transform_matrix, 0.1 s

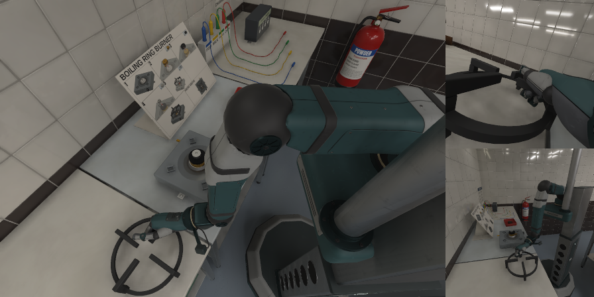R -7 606 19, -33 52 -79, 34 84 41, 0, tips 54 100 78, 22 44 73, 5 44 63. Base. Camera -168 387 705, 58 0 -81, -4 -100 -3
matrix: -0.879 0.344 -0.329 -0.007 0.137 0.845 0.517 0.606 0.456 0.410 -0.790 0.019; gripper: 0.000; thumb: 0.054 0.100 0.078; index: 0.022 0.044 0.073; middle: 0.005 0.044 0.063
base: 0.000 0.000 0.000

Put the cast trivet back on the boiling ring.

matrix: -0.880 0.343 -0.327 -0.009 0.128 0.837 0.532 0.604 0.456 0.426 -0.781 0.060; thumb: 0.055 0.100 0.078; index: 0.022 0.044 0.066; middle: 0.005 0.047 0.056
